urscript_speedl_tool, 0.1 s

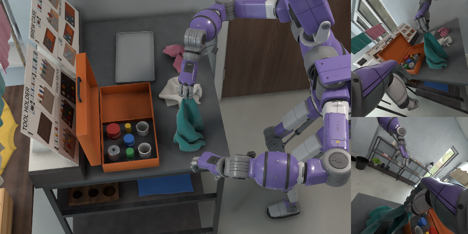R 29 1488 1171, -8 97 -24, -23 -25 -94, 0, tips 13 40 125, 22 49 125, 4 50 126, -12 47 122. L 91 1513 853, -9 99 6, 77 11 -63, 57, tips 15 -11 124, 21 -82 126, 4 -83 125, -12 -84 122. Base. Camera 2507, -1 81 58, 100 2 0

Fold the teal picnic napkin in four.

speedl(in_tool([0.010, 0.044, -0.159, -0.32, -0.11, 0.25]), a=5) # right
rq_move(255) # right
set_thumb([0.000, 0.000, 0.000]) # right
set_index([0.000, 0.000, 0.000]) # right
set_middle([0.000, 0.000, 0.000]) # right
set_ring([0.000, 0.000, 0.000]) # right
speedl(in_tool([0.050, 0.003, -0.015, 0.15, -0.06, -0.22]), a=5) # left
rq_move(104) # left
set_thumb([0.000, 0.000, 0.000]) # left
set_index([0.000, 0.000, 0.000]) # left
set_middle([0.000, 0.000, 0.000]) # left
set_ring([0.000, 0.000, 0.000]) # left
set_base([0.000, 0.000, 0.00])
